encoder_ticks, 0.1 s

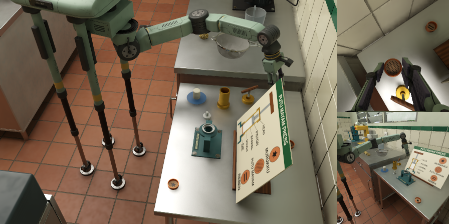R joints -45 99 82 68 92 82 -6, 924 105 141, 35 -3 -94, -30 -95 -9, 43. Torso joints 603. Base. Camera 986 -1131 1131, -31 64 -70, 91 41 -3
1539,3172,2979,2822,3092,2976,1984,43,603,0,0,2048

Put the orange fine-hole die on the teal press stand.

1500,3187,2935,2928,3045,3008,2084,38,603,0,0,2048
